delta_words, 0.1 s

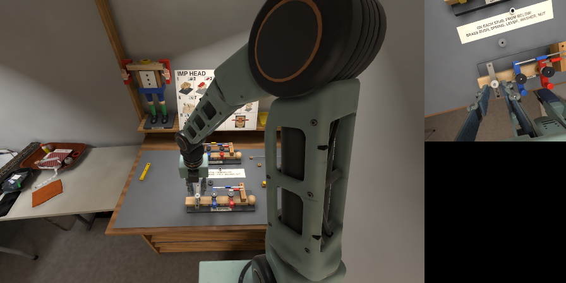R -60 588 345, 0 100 0, 100 0 3, 31. Base. Camera 1587, 0 68 73, 100 0 0

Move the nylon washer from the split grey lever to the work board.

R left 1 down 3 near 1 tipaway 0 B500500500
